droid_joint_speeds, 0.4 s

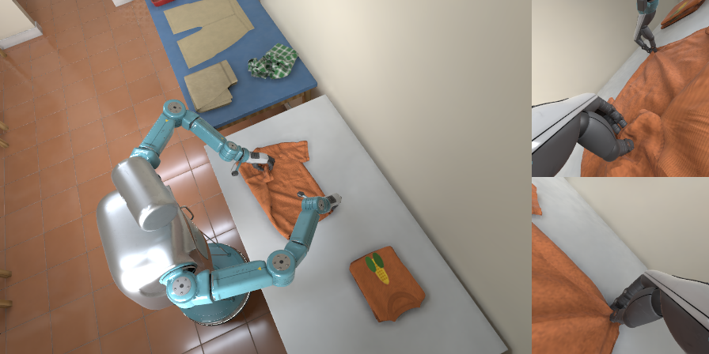R joints 92 21 -101 61 -121 48 -126, 696 -142 817, 0 0 -100, 100 5 0, 0, tips 14 40 125, 22 49 125, 7 52 126. L joints 95 51 -111 114 27 -45 75, 545 171 831, 16 -6 -98, -92 34 -17, 22, tips 15 -29 124, 21 -66 125, 4 -67 125. Torso joints 242. Base. Camera 347 -535 2118, 12 46 -88, 87 -47 -12

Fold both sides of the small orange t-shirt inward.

[0.00, 0.00, 0.00, 0.00, 0.00, 0.00, 0.00, 1.00, 0.000, 0.000, 0.000, 0.000, 0.000, 0.000, 0.000, 0.000, 0.000, 0.02, 0.01, 0.00, 0.01, 0.02, 0.00, -0.01, 0.71, 0.000, -0.006, 0.000, 0.000, 0.000, 0.000, 0.001, 0.004, -0.003, 0.000, 0.000, 0.000, 0.000]
